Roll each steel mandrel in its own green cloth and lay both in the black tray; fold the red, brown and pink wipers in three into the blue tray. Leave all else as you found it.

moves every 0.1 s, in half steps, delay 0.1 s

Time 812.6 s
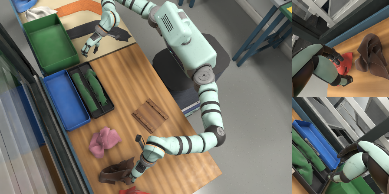C566 R448743417475594477431466436042t513512605i518567605m504566606e469725516 L512748275504600506555493583041t513488604i518434605m503434605e593724310

L505498501494514494500
L507498500493520492500
L508500502490524492500
L510502501489526493500
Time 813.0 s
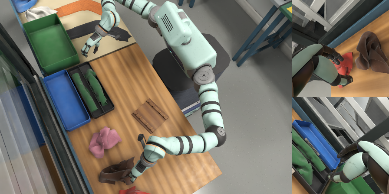C566 R448743417475594477431466436042t513512605i518567605m504566606e469725516 L513748275509600500565494576041t513488604i518434605m503434605e594724310

L510502501488526491500
L510500501488528491500
L509500504489528493500
L510502501487528494500
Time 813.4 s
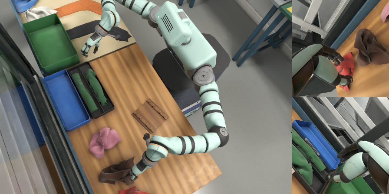C566 R448743417475594477431466436042t513512605i518567605m504566606e469725516 L515749275514598488579496561041t513488604i518434605m503434605e597725309

L510504501485528495500
L508502502486528497500
L509502499486528497500
L509502499486528497500
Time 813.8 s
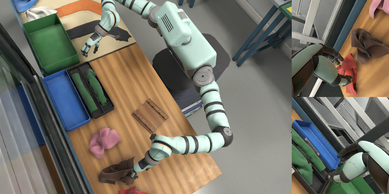C566 R449743417475594477431466436042t513512605i518567605m504566606e469725516 L517750274514596475590498544041t513488604i518434605m503434605e601725310

L507502500487528498500
L506504499488528500500
L508504498487528501500
L508504498487530501500
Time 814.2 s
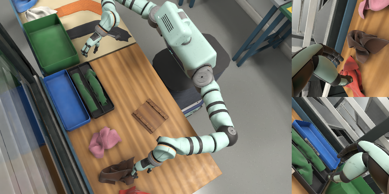C566 R449743417475594477431466436042t513512605i518567605m504566606e469725516 L518752273508592463597501523041t513488604i518434605m503434605e607725310

L507502496488530503500
L509502495486530504500t500498500
L509504495487530505500t500499500i500501500m500501500
L510506497487530505500t500499500i500502500m500502500
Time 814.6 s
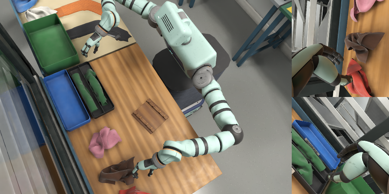C566 R449743417475594477431466436042t513512605i518567605m504566606e469725516 L519753271497588452600504500040t513487604i518434605m503434605e612724312

L509506495488530507500t500495500i500503500m500501500
L509506495489532509500t500499500i500502500m500502500
L510506494489532509500t500496500i500503500
L510506494489530509500t500499500i500501500m500502500
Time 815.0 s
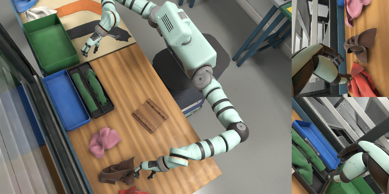C566 R449743417475594477431466436042t513512605i518567605m504566606e469725515 L520755270480583448597509476036t513484604i518437605m503436605e618722314

L509506495489530509500t500496500i500503500m500501500
L509506495489530509500t500499500i500501500m500502500
L508508493492530510500t500496499i500503500m500501500
L508508493492528510500t499500500i500501500m500502500
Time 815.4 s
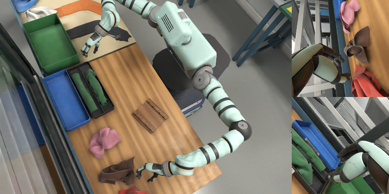C566 R449743417475594477431466436042t513512605i518567605m504566606e469725515 L521757268462577448588513455031t513482604i518439605m503438605e620721315

L505506497493524509500t500498500i500502500m501500500
L501506502495520508500t500501500i500499500m500501500
L501506502494518506500i500501500m500500501e495542487
L506506499494518506500t500499500m500500501e497562483
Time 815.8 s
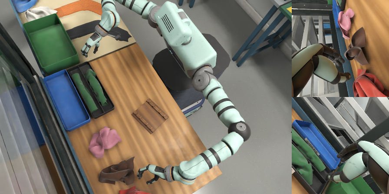C566 R449743417475594477431466436042t513512605i518567605m504566606e469725515 L520758267449572452578515439028t513480604i518440605m504439605e620722315

L515514494495522508500t501492499i500505499m500502499
L512516493494522510500t500499500i500501500m500501499e494572485
L499516498493524509500t500494499i500504499m500504499e479578484
L490522494494522506500t500502501i500500501m500502501e462578483
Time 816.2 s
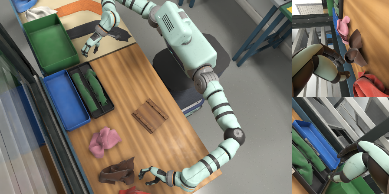C566 R449743417475594477431466436042t513512605i518567605m504566606e469725516 L521762266438566459566517427023t513477604i518443605m503440605e620734312

L478526490496518505500t500498500i500501500m500500501e448576487
L476524491496512505500t501492498i500505499m500502499e446562488
R501496502 L480516493498508504500t500501500i500499500m500502500
L489508497498504501500i500498501
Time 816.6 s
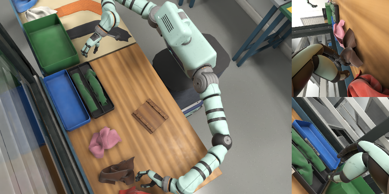C566 R448743417475594477431466436042t513512605i518567605m504566606e469725515 L517768264430563465556517419015t513472603i518446604m504442605e611750309

L498500501498502501500i500497501
hold
hold
hold
L500500504
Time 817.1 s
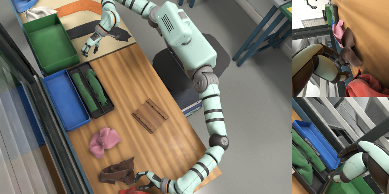C566 R449743417475594477431466436042t513512605i518567605m504566606e469725515 L516768263429562466554517418021t513477604i518443606m504443605e608752309

L500502504i500501500e491516501
L501506502m500501500e488520500
L498510501e487520501
L497512502t500495499i500504499m500502499e485520502
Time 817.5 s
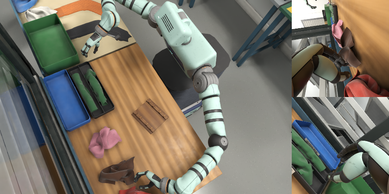C566 R449743417475594477431466436042t513512605i518567605m504566606e469725515 L515770263429562466554517418021t513477604i518444606m504444605e608754309

L497512502t500499500i500501500m500501500e485520502
L497514502t500496499i500504499m500502499e482520501
L494512501499498498500t501490498i500507498m500504499e482520501
L491510501t500501500i500499500m500500501e479518501
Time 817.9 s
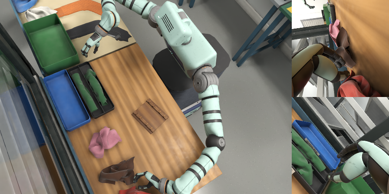C566 R449743417475594477431466436042t513512605i518567605m504566606e469725515 L514774263429562466554517418017t513475604i518447605m504445605e606758310

L490512499t500504501m500499501e475518501
L489508497498500501500e472516500
L488502495m500499500e470512501
L488500495
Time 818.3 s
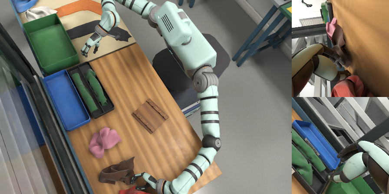C566 R449743417475594477431466436042t513512605i518567605m504566606e469725515 L512777262430562465555516418017t513475604i518446605m504446605e602761310

L489498497500500500500
L492498498
L495496499
hold
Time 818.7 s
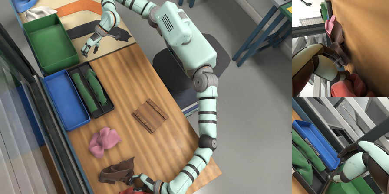C566 R449743417475594477431466436042t513512605i518567605m504566606e469725515 L509777261430562466555517418018t513476604i518446605m504445605e598762310

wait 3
Lm500501500
L499496503
L498496504502498499500
L497498507503496498500t500497500i500501500m500501500
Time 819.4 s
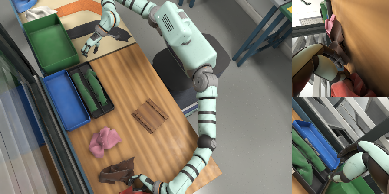C566 R449743417475594477431466436042t513512605i518567605m504566606e469725515 L509777260430562465555516418018t513476604i518446605m504446605e597762310

L496500505505494497500t500501500i500499500
L495500503506494499500t500496499i500502499m500502499
L495498503t500501500i500499500m499500500
L494498501t500496500i500502500m500501500
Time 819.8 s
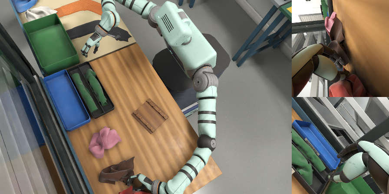C566 R449743417475594477431466436042t513512605i518567605m504566606e469725515 L507778261432565465558519421016t513475604i518446605m504447605e597762310

L491498501t501490497i500506499m500504499
L491498501t502482493i500512496m501507497
L493496500t499504501i500498501m500498500
L496496500i500494502
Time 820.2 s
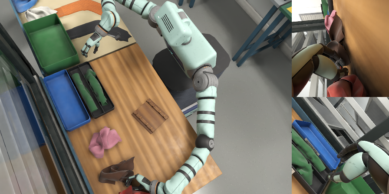C566 R449743417475594477431466436042t513512605i518567605m504566606e469725515 L505778260432565465558519421000t514465601i518453603m504451604e594762310

L497496499
hold
hold
hold
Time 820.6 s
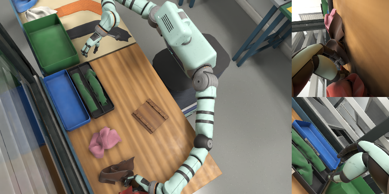C566 R449743417475594477431466436042t513512605i518567605m504566606e469725515 L504778260432565465558519421015t512475604i518447605m503447605e593762310

hold
Lt500497500i500503500m500503500
L503496501t501495499i500503499m500501500
L504496500t500498500i500502500m500501500
L504496500t500496500i500504500m500504500
L504498500
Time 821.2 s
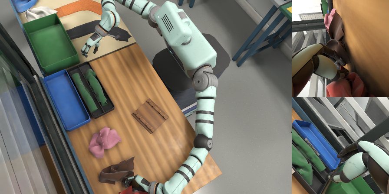C566 R449743417475594477431466436042t513512605i518567605m504566606e469725515 L505778259432565465558519421010t513471604i518449605m503448605e593762310

L504498500t500496500i500505500m500504500
Lt500496500i500505500m500505500
Lt500496500i500505500
Lt500496500i500505499m500505500
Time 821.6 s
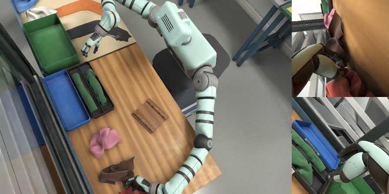C566 R449743417475594477431466436042t513512605i518567605m504566606e469725515 L505779259432565465558519421001t513468604i518454605m503453605e592761310

Lt500495500i500506499m500505500
Lt500494500m500505500
Lt500498499i500506498m500506499
Lt501488496i499507498m501504498
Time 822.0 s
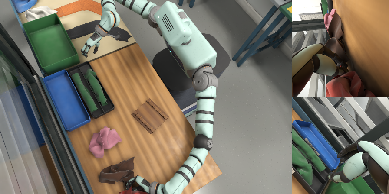C566 R449743417475594477431466436042t513512605i518567605m504566606e469725515 L505779259432565465558519421000t512467606i518457606m503458606e592761310

Lt502477492i498512495m501508496
Lt503471489i497515493m501509495
Lm501510495
Lt504474489
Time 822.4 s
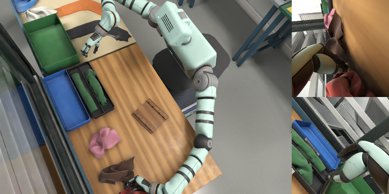C566 R449743417475594477431466436042t513512605i518567605m504566606e469725515 L505779259432565465558519421000t511464605i518461604m503458606e592761310

L502492503t505474489m502511495
L502488503i497513493
L504484502
L505480501m501511494
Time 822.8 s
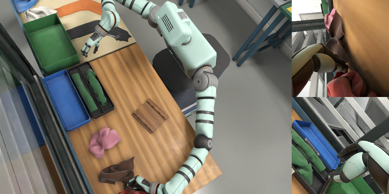C566 R449743417475594477431466436042t513512605i518567605m504566606e469725515 L505778259432565465558519421000t511462605i518462604m503459607e593761310

L505476501
L506472499
L506470499
L506470499
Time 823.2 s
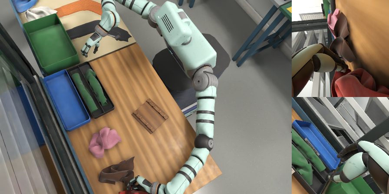C566 R449743417475594477431466436042t513512605i518567605m504566606e469725515 L506774258432565465558519421000t511462605i518461604m503459607e593759309

L508470498
L508470498
L508470498
L507470496
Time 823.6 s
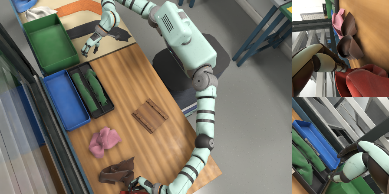C566 R449743417475594477431466436042t513512605i518567605m504566606e469725515 L507768257432565465558519421000t511462605i518461604m503459607e592756309

L505472497
L505476497
L505480497
L504484500
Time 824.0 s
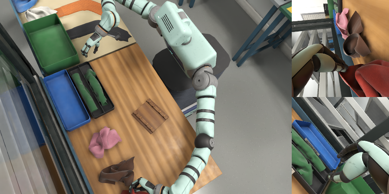C566 R449743417475594477431466436042t513512605i518567605m504566606e469725515 L508763256432565465558519421000t511462605i518461604m503459607e591753308

L503488501
hold
hold
hold
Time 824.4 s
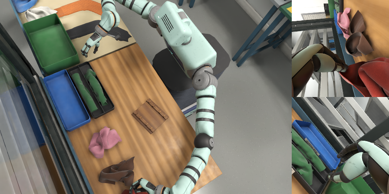C566 R449743417475594477431466436042t513512605i518567605m504566606e469725515 L509761255432565465558519421000t511462605i518461604m503459607e590752308

L503488505502498499500
L503476505505496497500
L506462506507494496500
L509450507511494496500
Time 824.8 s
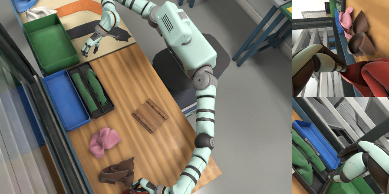C566 R449743417475594477431466436042t513512605i518567605m504566606e469725515 L509758255434567466560520423000t511462605i518461604m503459607e590750308

L510442508514492496500
L512436509516492495500
L513434511516492495500
L513434511516492495500
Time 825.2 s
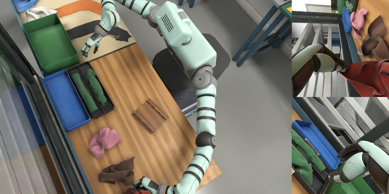C566 R449743417475594477431466436042t513512605i518567605m504566606e469725515 L511746256438573470565526429000t511461605i518461604m503458607e590744308

L515436510516492495500
L515436510517492497500
L516436511517492497500
L517436513515494498500
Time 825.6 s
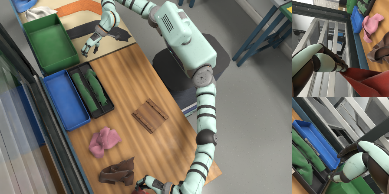C566 R449743417475594477431466436042t513512605i518567605m504566606e469725515 L514733258443578476571532437000t511461605i518461604m503458607e588735308

L518436515515494498500
L519436517515494498500
L519436521513494499500
L520436523513494499500
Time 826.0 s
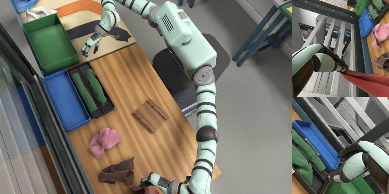C566 R449743417475594477431466436042t513512605i518567605m504566606e469725515 L518720261445582483574538444000t511461605i518461604m503458607e586727310

L523436523514494501500
L523438526514494501500
L521442527513496499500
L519442528514496501500
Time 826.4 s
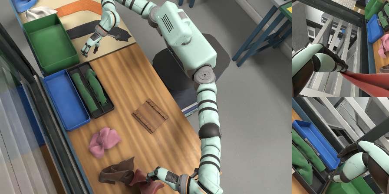C566 R449743417475594477431466436042t513512605i518567605m504566606e469725515 L523706265446584489576543452000t511461605i518461604m503458607e587720311

L517444529514496501500
L516446528514496501500
L516450528515496502500
L514452531515496502500
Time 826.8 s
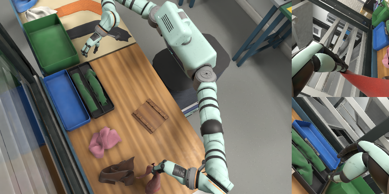C566 R449743417475594477431466436042t513512605i518567605m504566606e469725515 L526695271446584497578548460000t511461605i518461604m503458607e587714313

L510452536515496502500
L506452541516496504500
L503452547516496504500
L499454554516496504500
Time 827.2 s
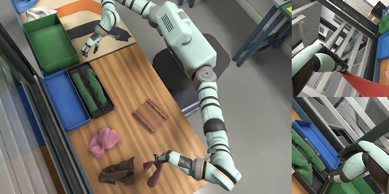C566 R449743417475594477431466436042t513512605i518567605m504566606e469725515 L528685279444583505578554469000t511461605i518461604m503458607e589712314

L497456558517496506500
L494460560517498506500
L490462562515498505500
L485468560515498505500
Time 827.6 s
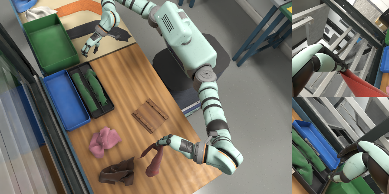C566 R449743417475594477431466436042t513512605i518567605m504566606e469725515 L527676291442580514577560478000t511461605i518461604m503458607e593713313

L481476558513498506500
L480482556510500506500
L478488553509500507500
L476492549508500505500
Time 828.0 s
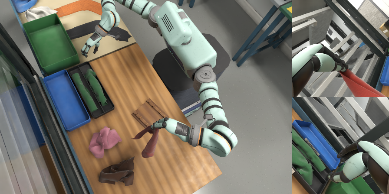C566 R448743417475594477431466436042t513512605i518567605m504566606e469725515 L522672304439577519575564484000t511460605i518461604m503458607e595715312

L476494549507500503500e499506498
L474494550507500503500e497504499
L472494551508500505500e492506498
L471496552508500505500e489506497
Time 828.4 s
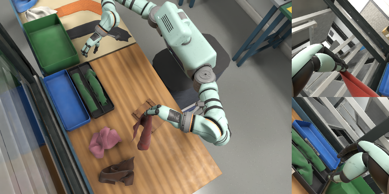C566 R449743417475594477431466436042t513512605i518567605m504566606e469725515 L516671314437574523574567488000t511460604i518461604m503458607e596716312

L471496552505500504500
L472496554505500504500
L469496553505500504500
L467496554505500504500
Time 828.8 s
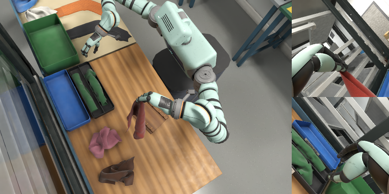C566 R449743417475594477431466436042t513512605i518567605m504566606e469725515 L509671326435571526572569492000t511460604i518461604m503458607e594717312

L465496555504500502500
L465496555504500502500
L464494556504500502500
L463496555
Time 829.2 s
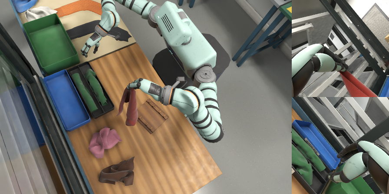C566 R448743417475594477431466436042t513512605i518567605m504566606e469725515 L501670338433569527571570494000t511460604i518461604m503458607e588716312

L465496551501500502500
L470496543
L477496532501500502500
L485496523
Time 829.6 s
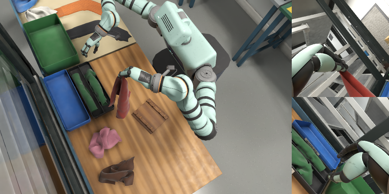C566 R448743417475594477431466436042t513512605i518567605m504566606e469725515 L493670348433569528571571494000t511460604i518461605m503458607e581714314

L494498513
L500498504
hold
hold
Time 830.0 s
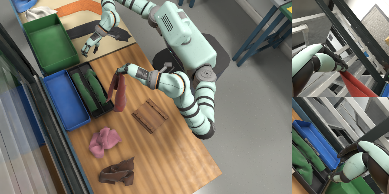C566 R448743417475594477431466436042t513512605i518567605m504566606e469725515 L492670350433568528570571495000t511460604i518461605m503458607e578714314

hold
hold
L503498501
hold
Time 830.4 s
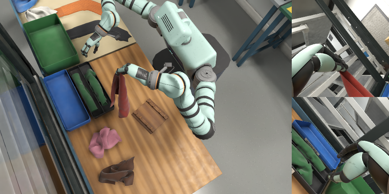C566 R448743417475594477431466436042t513512605i518567605m504566606e469725515 L492670350433568528570571495000t511460604i518461605m503458607e578714314

hold
hold
hold
hold
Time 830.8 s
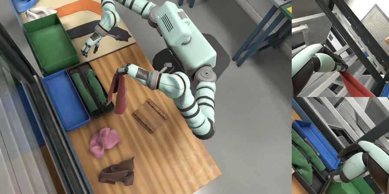C566 R448743417475594477431466436042t513512605i518567605m504566606e469725515 L492670350433568528570571495000t511460604i518461605m503458607e578714314

hold
hold
hold
hold
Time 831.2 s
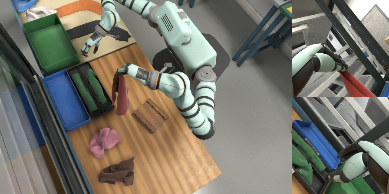C566 R448743417475594477431466436042t513512605i518567605m504566606e469725515 L492670350433568528570571495000t511460604i518461605m503458607e578714314

hold
hold
hold
hold
